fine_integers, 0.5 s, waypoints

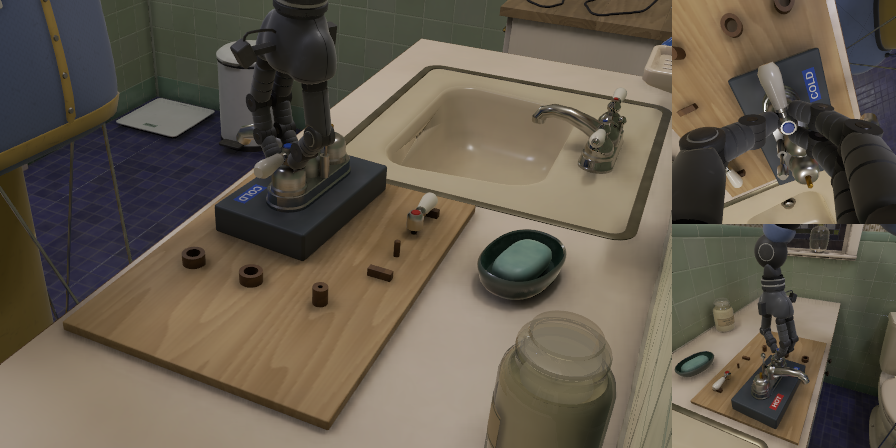R 576 37 127, -10 4 -99, -92 38 11, 9, tips 0 -17 176, 15 13 178, -15 16 179. Camera 1051 -683 543, -42 74 -52, 86 51 3
57627,3724,12730,17136,-25524,-1381,864,0,-1658,17570,1517,1333,17766,-1517,1580,17889

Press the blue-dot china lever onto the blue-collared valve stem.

57584,3740,12829,17151,-25516,-1404,2908,0,-2547,17584,1517,2519,17783,-1517,2537,17785
